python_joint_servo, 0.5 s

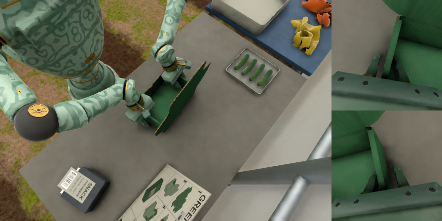R joints 98 16 -124 100 69 -71 128, 520 -78 26, 47 -3 -88, -8 -100 -1, 36. L joints 93 30 -118 101 67 -74 110, 537 156 24, 46 8 -88, -1 -100 -10, 34. Torso joints 298. Base. Camera 709 -260 813, -19 31 -93, 84 54 1
right.servo_j([1.705, 0.282, -2.172, 1.739, 1.211, -1.237, 2.228])
right.gripper.move(0.036)
left.servo_j([1.615, 0.519, -2.056, 1.762, 1.162, -1.290, 1.912])
left.gripper.move(0.034)
torso.move(0.298)
base.move(0.000, 0.000, 0.000)

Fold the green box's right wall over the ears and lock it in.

right.servo_j([1.717, 0.271, -2.170, 1.736, 1.234, -1.265, 2.238])
right.gripper.move(0.000)
left.servo_j([1.588, 0.520, -2.064, 1.750, 1.095, -1.273, 1.936])
torso.move(0.296)
